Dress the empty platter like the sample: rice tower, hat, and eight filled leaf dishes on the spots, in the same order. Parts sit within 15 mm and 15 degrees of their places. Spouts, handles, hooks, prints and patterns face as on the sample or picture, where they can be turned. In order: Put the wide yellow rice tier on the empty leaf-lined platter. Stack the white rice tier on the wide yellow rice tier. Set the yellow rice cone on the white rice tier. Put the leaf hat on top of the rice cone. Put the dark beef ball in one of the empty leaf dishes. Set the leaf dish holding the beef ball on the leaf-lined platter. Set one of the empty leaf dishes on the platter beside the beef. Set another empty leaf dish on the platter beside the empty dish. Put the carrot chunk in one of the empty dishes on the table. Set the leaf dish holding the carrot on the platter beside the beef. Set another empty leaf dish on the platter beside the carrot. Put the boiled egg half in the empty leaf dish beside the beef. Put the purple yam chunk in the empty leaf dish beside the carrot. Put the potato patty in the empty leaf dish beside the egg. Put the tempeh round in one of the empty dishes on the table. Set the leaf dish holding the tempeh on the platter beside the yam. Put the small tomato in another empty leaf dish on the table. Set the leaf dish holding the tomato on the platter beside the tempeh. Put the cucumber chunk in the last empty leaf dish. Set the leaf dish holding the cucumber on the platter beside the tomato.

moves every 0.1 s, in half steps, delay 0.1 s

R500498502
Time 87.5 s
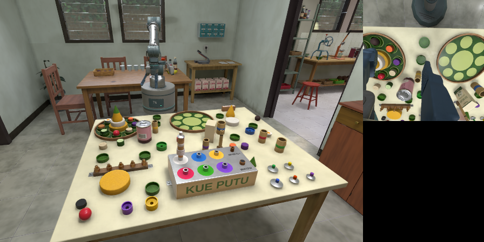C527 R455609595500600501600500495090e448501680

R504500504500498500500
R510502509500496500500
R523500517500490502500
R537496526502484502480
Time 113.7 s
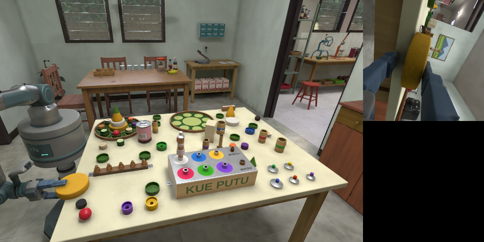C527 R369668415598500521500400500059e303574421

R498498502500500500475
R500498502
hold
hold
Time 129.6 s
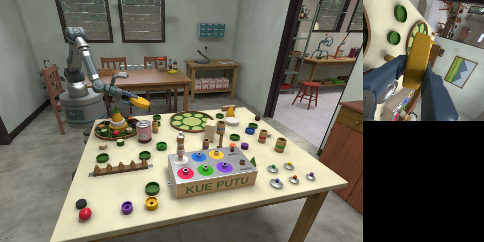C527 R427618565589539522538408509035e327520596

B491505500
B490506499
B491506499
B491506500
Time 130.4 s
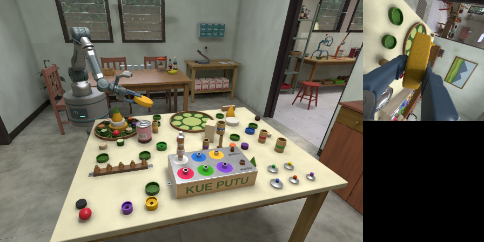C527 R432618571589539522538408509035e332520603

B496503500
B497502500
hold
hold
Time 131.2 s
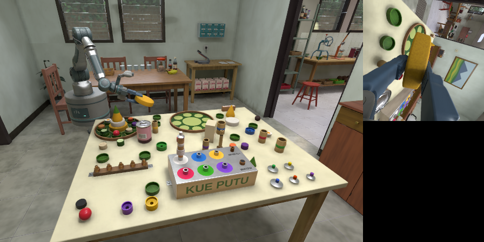C527 R434618573589539522538408509035e335520605

B498507500
B498508500
B498509500
B497510500
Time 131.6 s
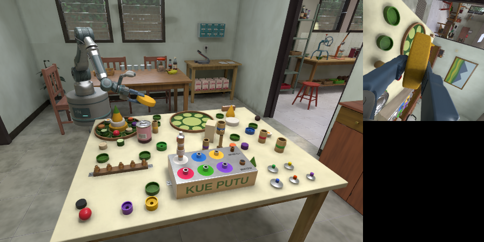C527 R437618574589539522538408509035e337520606

B497510500
B497510500
B497510500
B497511500
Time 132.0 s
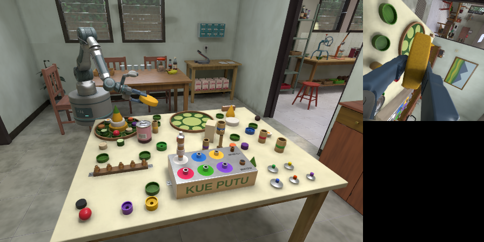C527 R441618575589539522538408509035e341520606

B497510500
B497509500
B498508500
B498507500
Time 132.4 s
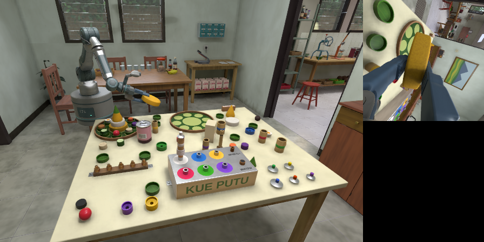C527 R445618576589539522538408509035e345520607

B499505500
B499504500
hold
hold
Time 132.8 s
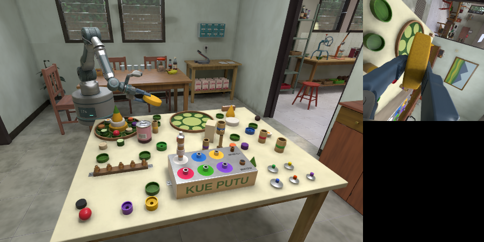C527 R447618576589539522538408509035e347520608

B499501500
B499502500
B499504500
B499505500
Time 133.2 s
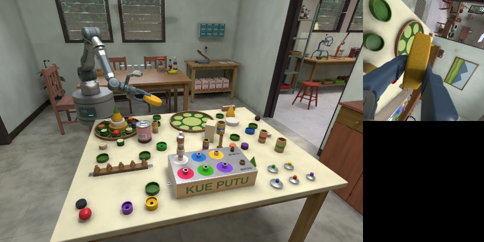C527 R448618576589539522538408509035e348520608

B498507500
B498508500
B497509499
B497509499
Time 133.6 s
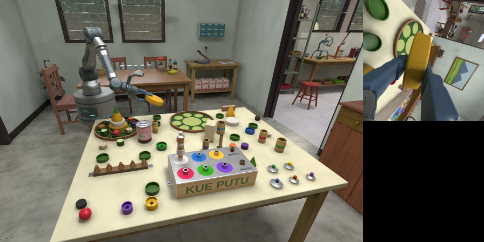C527 R451618577589539522538408509035e351520609

B497510500
B497511501
B497511500
B497510500
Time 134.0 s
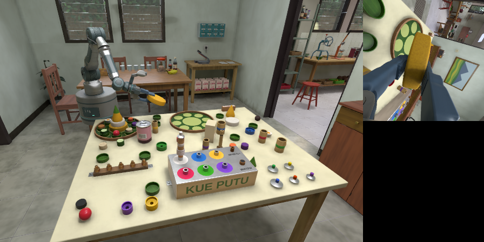C527 R455618578589539522538408509035e355520610

B497509500
B498509500
B498508500
B498507500
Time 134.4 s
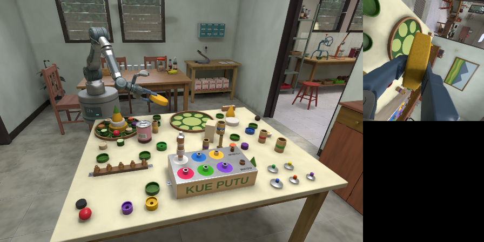C527 R459618579589539522538408509035e359520611

B498505500
B499504500
hold
B500501500
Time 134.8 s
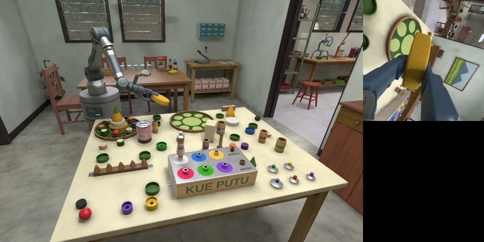C527 R461618579589539522538408509035e361520611

B499501500
B499503500
B499504500
B499505500
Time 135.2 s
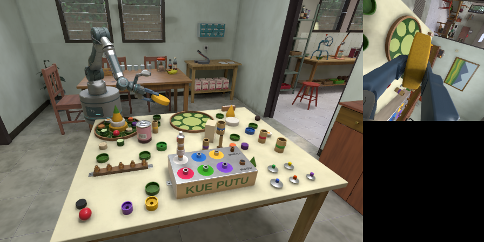C527 R462618579589539522538408509035e362520611

B498506500
B498508499
B497509499
B497510500
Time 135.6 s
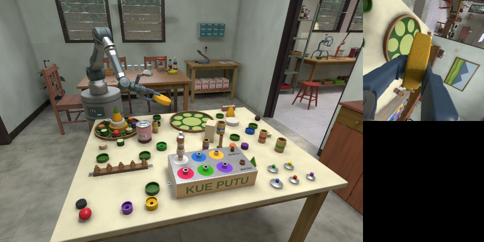C527 R465618580589539522538408509035e365520612

B497510500
B497510500
B497510500
B497510500
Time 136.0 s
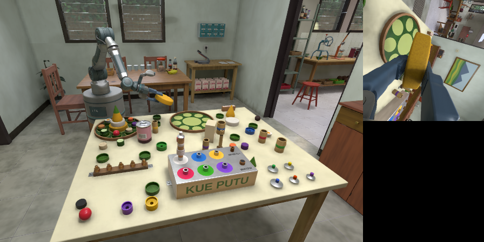C527 R469618581589539522538408509035e369520613

B497510500
B497509500
B498508500
B498507500
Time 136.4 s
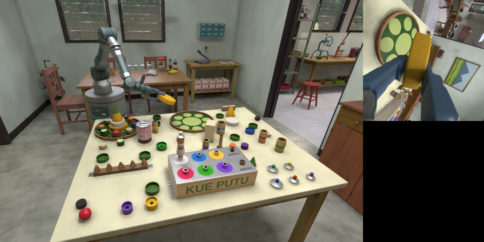C527 R473618582589539522538408509035e373520614

B499506500
B499504500
B499503500
hold
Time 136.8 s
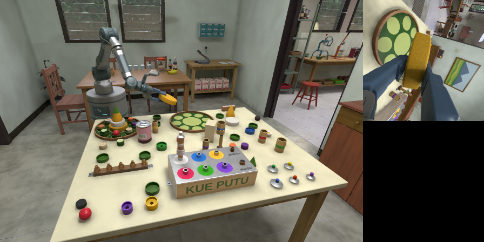C527 R475618582589539522538408509035e375520614

B500502500
B500502500
hold
B500501500
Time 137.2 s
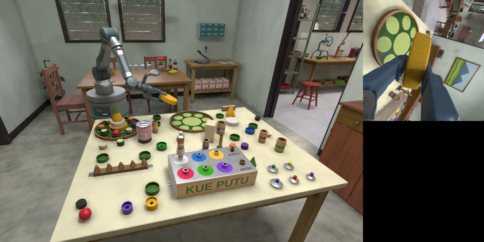C527 R476618582589539522538408509035e376520614

B500502500
B500504500
B501505500
B501507500
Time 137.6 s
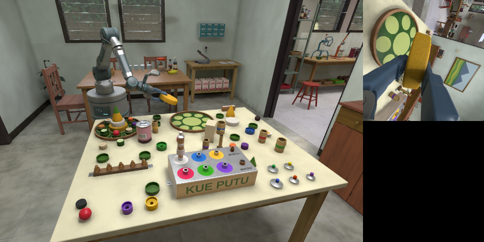C527 R477618582589539522538408509035e377520614

B501508500
B502509500
B502509500
B502510500
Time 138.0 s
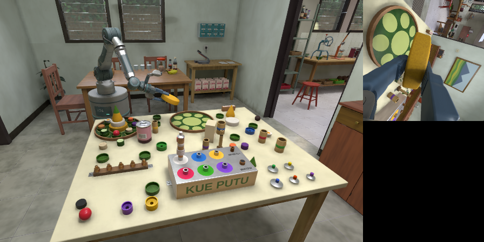C527 R480618581589539522538408509035e380520614

B502511500
B502511500
B501510500
B501510501
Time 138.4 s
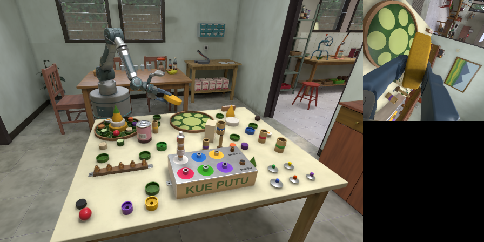C527 R485618580589539522538408509035e384520612

B502510501
B502509500
B501507500
B501506500
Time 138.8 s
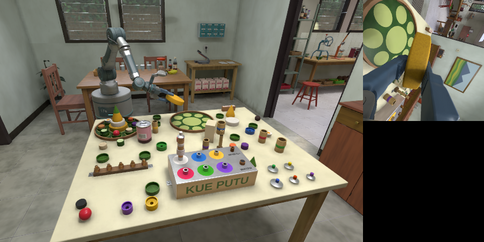C527 R489618579589539522538408509035e388520612

B501504500
B501503500
hold
hold
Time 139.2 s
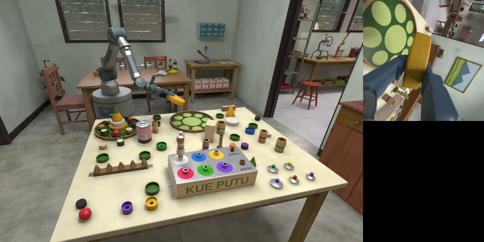C527 R490618579589539522538408509035e390520611

B500502500
B500504500
B501505500
B501506500
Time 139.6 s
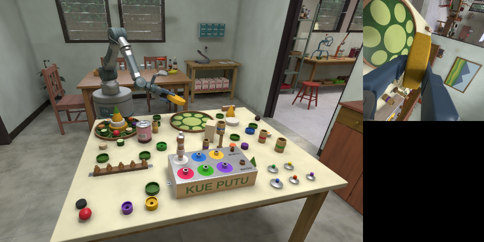C527 R492618579589539522538408509035e392520611

B501507500
B501509500
B502510500
B502510500
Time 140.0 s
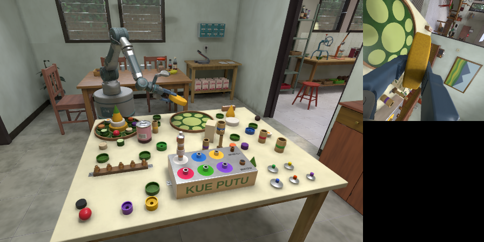C527 R494618579589539522538408509035e394520610

B502510500
B502511500
B502511500
B502510500
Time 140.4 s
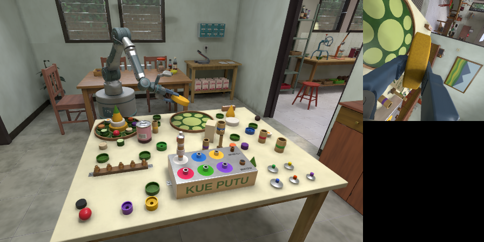C527 R499618577589539522538408509035e398520609

B502509500
B501509500
B501508500
B501507500
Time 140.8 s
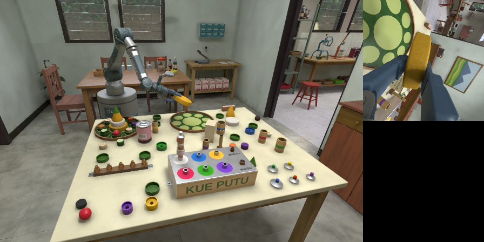C527 R502618576589539522538408509035e402520608

B501505501
B501503501
B500502500
B500502500
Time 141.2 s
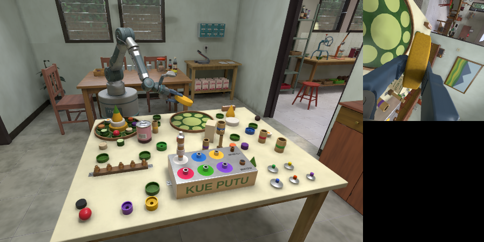C527 R505618576589539522538408509035e405520608

B501505500
B501506500
hold
hold
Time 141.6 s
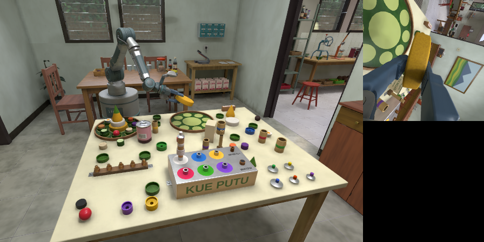C527 R507619576589539522538408509035e407520608

hold
hold
hold
hold
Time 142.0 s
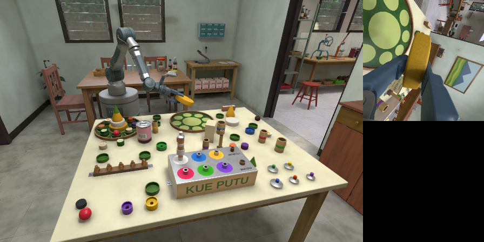C527 R506618576589539522538408509035e406520608

hold
hold
R500502504500500500500
R504508506
R513518513500500502500
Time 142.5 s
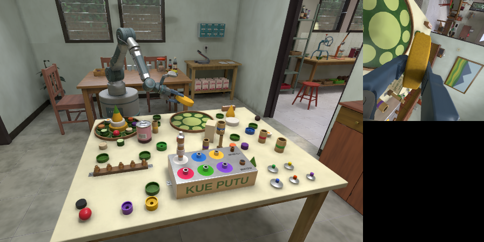C527 R507619576589539522538408509035e407520608

R521526517498500504500
R531538524498500506500
R536546530498500506500
R546558537498498508500
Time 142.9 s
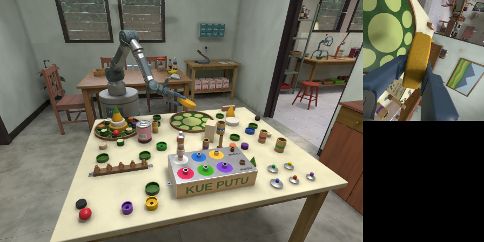C527 R512626580588543522541409510035e411523608

R550562539498498508500
R548560535498500508500
R540552530498500508500
R531542526498500506500
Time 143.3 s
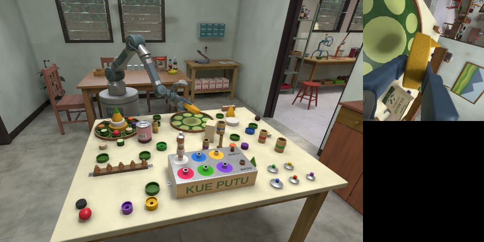C527 R523639587585548522547412512035e421531608

R521534519
R509524513500500502500
R504514506
hold
